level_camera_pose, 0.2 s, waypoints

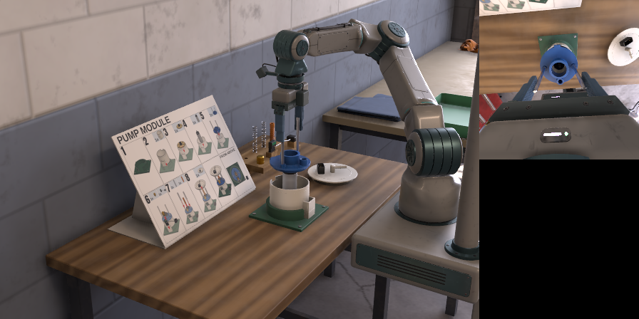R 124 571 1616, 1 100 1, 53 -1 85, 89. Base. Camera 808, 0 37 93, 100 1 0
R531643654501600501553499585089 B500500500

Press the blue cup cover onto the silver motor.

R531644654501600501553499585079 B501500500
